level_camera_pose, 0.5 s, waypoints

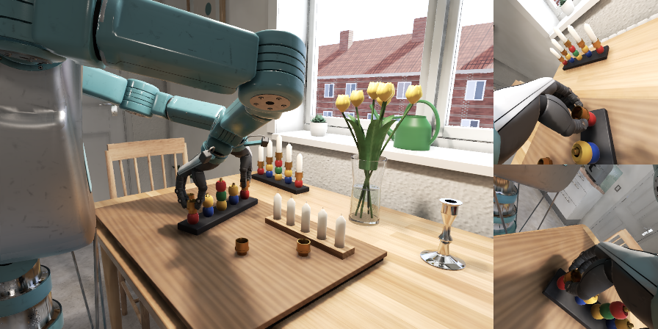R -136 277 764, 0 100 0, -83 0 55, 21, tips 16 32 123, 24 67 125, 6 69 125. L -7 277 958, 0 100 1, -12 1 -99, 23, tips 16 -28 124, 24 -66 125, 6 -65 125. Base. Camera 374, 0 23 97, 100 0 0
R466569441500600500417500555021t500500500i500500500m500500500 L498569490500600501488501401023t500500500i500500500m500500500 B500500500

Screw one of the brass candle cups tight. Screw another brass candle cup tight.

R466569441500600500457500590005t502524490i498485495m499484494 L498569490500600500438500421007t502478492i498511496m499512495
